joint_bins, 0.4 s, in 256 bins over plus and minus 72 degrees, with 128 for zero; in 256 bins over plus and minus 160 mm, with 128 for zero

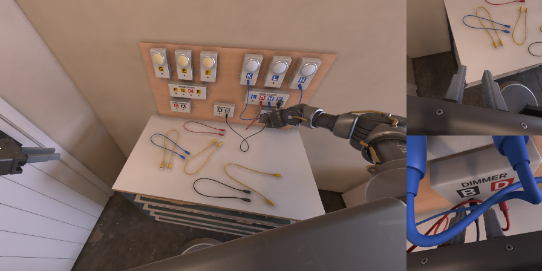R joints 62 54 -87 77 -26 -37 115, 669 -513 120, 65 -26 -72, -37 -93 0, 25. L joints 40 76 -25 117 -68 7 79, 490 389 337, 44 -50 -74, -75 -67 0, 25. Torso joints 873. Base. Head -13 50. Camera 125 -17 745, 63 -14 -77, -22 -98 0

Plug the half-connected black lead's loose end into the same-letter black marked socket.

128 128 128 128 128 128 128 71 128 128 128 128 128 128 128 59 128 128 128 128 128 128
